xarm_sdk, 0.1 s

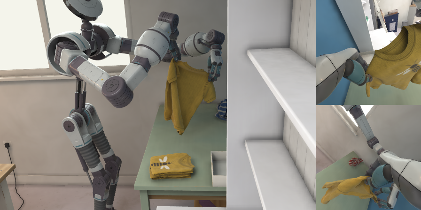R 589 -41 1300, 24 11 -96, -28 96 4, 0, tips 23 53 153, 32 70 156, 4 59 154. L 767 41 1160, -24 -12 -96, -47 88 1, 0, tips 21 -46 154, 29 -64 155, 5 -60 154. Base. Camera 970 -1756 1685, -27 90 -35, 96 26 -7
right.set_servo_cartesian([589.1, -41.4, 1299.6, 177.5, 15.2, -164.4])
right.set_gripper_position(0)
right.move_thumb(23.1, 53.1, 153.1)
right.move_index(31.6, 70.4, 155.9)
right.move_middle(4.3, 58.5, 153.9)
left.set_servo_cartesian([767.3, 40.6, 1159.6, 179.7, -15.6, -151.6])
left.set_gripper_position(0)
left.move_thumb(21.1, -46.3, 153.9)
left.move_index(28.8, -64.2, 155.3)
left.move_middle(5.0, -59.7, 154.1)
base.move(0.0, 0.0, 0.0)

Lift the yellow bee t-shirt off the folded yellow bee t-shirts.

right.set_servo_cartesian([575.2, -37.7, 1289.7, 176.6, 15.9, -166.2])
right.move_thumb(25.1, 82.4, 139.8)
right.move_index(28.9, 46.8, 145.9)
right.move_middle(6.4, 50.8, 149.4)
left.set_servo_cartesian([773.8, 54.8, 1186.1, 179.0, -8.4, -146.9])
left.move_thumb(25.4, -80.3, 139.2)
left.move_index(28.7, -40.4, 144.4)
left.move_middle(6.8, -51.3, 149.3)
